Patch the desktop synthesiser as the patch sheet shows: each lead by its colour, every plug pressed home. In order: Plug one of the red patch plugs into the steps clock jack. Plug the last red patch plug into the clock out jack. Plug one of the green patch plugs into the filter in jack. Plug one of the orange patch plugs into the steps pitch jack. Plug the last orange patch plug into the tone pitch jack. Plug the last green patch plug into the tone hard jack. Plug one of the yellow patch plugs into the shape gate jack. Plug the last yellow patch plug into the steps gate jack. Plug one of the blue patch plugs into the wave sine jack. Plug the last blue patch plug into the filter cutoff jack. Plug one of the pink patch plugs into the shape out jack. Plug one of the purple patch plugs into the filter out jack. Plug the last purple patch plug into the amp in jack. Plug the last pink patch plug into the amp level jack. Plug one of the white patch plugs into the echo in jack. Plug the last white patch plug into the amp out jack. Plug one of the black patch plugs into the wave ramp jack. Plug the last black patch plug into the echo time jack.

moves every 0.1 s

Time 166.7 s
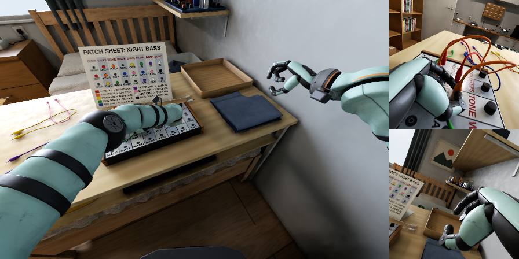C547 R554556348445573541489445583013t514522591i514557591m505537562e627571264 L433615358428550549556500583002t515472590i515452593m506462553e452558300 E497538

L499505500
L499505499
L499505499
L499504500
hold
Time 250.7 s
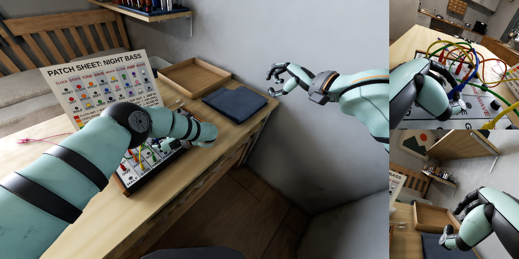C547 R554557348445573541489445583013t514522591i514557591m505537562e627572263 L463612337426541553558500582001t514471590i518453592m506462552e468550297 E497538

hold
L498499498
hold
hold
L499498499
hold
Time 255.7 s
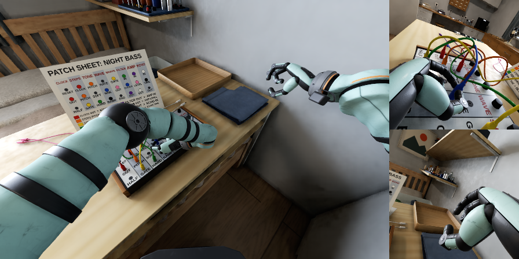C547 R554557348445573541489445583013t514522591i514557591m505537562e627572264 L463614337426540554557495582002t517472590i517453592m506462553e467551297 E497538

Lt501488493i501512492
L501499499t501486492i502514491
Lt502484491i504516489
Lt502482490i504517488
Lt502481488i505519486
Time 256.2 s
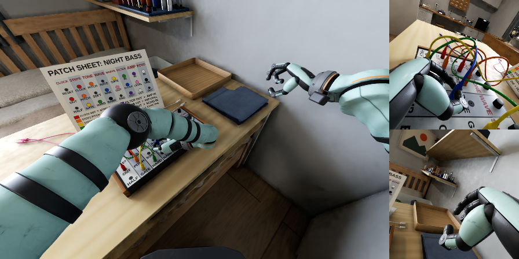C547 R555557348445573541489445583013t514522591i514557591m505537562e627572264 L464614336426540554557495582002t517471590i515452593m506462553e468551297 E497538

hold
hold
hold
hold
hold
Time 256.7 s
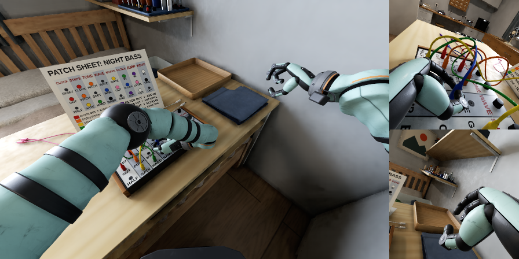C547 R555557348445573541489445583013t514522591i514557591m505537562e627572264 L464614336426540554557495582001t517471590i515453592m506462553e468551297 E497538

hold
L501499499
L502499500
L502500500
L501501500
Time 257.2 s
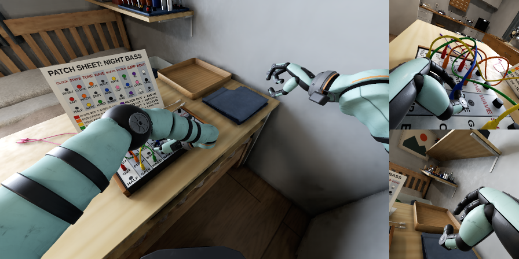C547 R555557348445573541489445583013t514522591i514557591m505537562e627572264 L464614337426540554557495582001t517471590i515452593m506462553e469551297 E497538

L501502499
L501503499
hold
L501501500t501482488
hold
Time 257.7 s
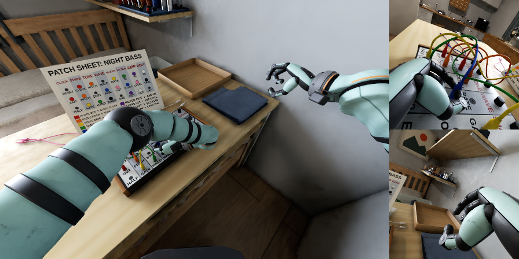C547 R555557348445573541489445583013t514522591i514557591m505537562e627572264 L464615337426540554557495582001t517470590i515452593m506462553e469553297 E497538

hold
hold
hold
hold
hold
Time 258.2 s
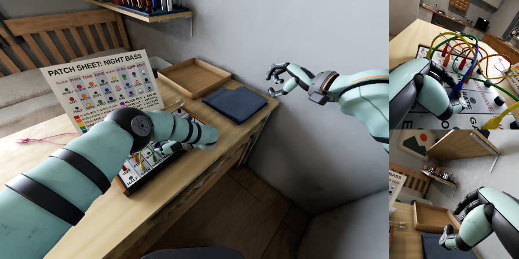C547 R555557348445573541489445583013t514522591i514557591m505537562e627572264 L464615337426540554557495582001t516470590i515452593m506462553e469553297 E497538

L500502499
L500504499
L500505500
L500505500e499509501
L500505500
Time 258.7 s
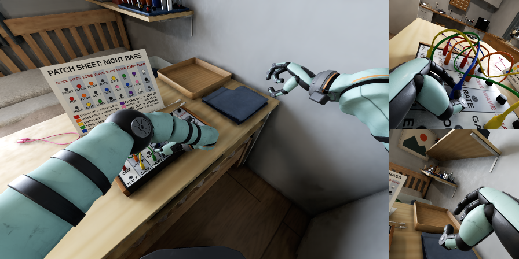C547 R555556348445573541489445583013t514522591i514557591m505537562e627572264 L464616337426540554557495582001t517470590i515452593m506462553e469554297 E497538

L500504500
L500503500
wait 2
L500502500t500490495i502511494
L500500500t500501500i500501500
L500497500i500499500
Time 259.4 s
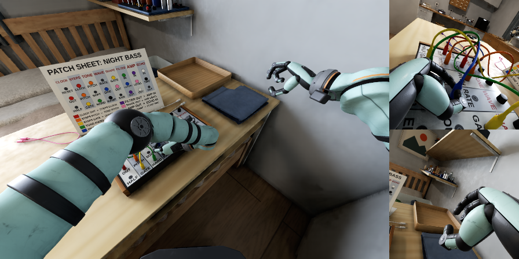C547 R555556348445573541489445583013t514522591i514557591m505537562e627572264 L464616337426540554557495582002t517470590i515451593m506462553e468554297 E497538

L498493501t500502500i500499500
L497488502t500503500i500499499
L496483501t500503500i500499499
L496479500t499507500i499493498m500501503
L497475500t498505501i499493499m500502506
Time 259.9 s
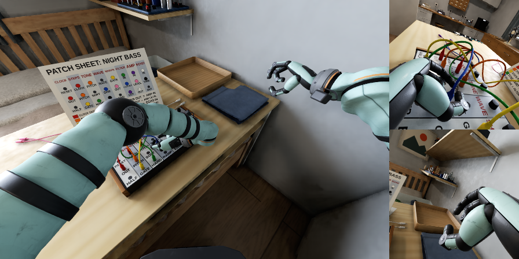C547 R554556347445573541489445583013t514522591i514557591m505537562e627571263 L463610337427541554558495582008t517475590i515447592m506462553e467547297 E497538

L499471499i499496499m500502506
L500470497m500501506
L498473496t499500500
L494475495500500500500
L488471492497503497500m500499501
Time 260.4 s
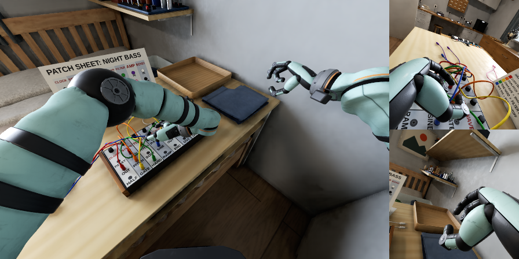C547 R554556347445573541489445583013t514522591i514557591m505537562e627572263 L463595336427541555558495581012t515478591i514443592m506464561e464533297 E497538

L481467488494507493500
L473471481490512489500
L467479476486516487500
L464487475484517486500
L462493475483517487500
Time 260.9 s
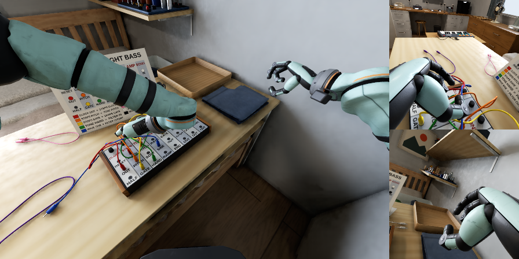C547 R554556347445573541489445583013t514522591i514557591m505537562e627572263 L449583326453566559576496565012t514478591i514443591m506463562e435513292 E497538

L462496475482518489500
L463498475480518490500
L464499475480517491500
L463499475480517492500
L463500476479517494500
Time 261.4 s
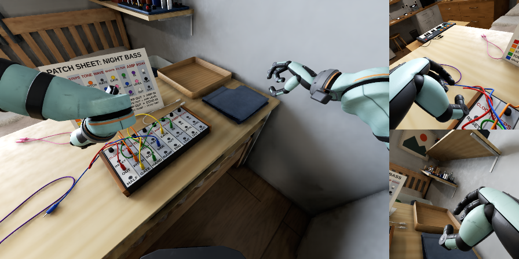C547 R555556347445573541489445583013t514522591i514557591m505537562e627572263 L430583311487590541593497536012t514478591i514443591m506463562e403507274 E497538

L464501476479517495500
L465501477479517496500
L466502478479517498500
L471503480483514500500e477510473
L476503483488510500500e481514479
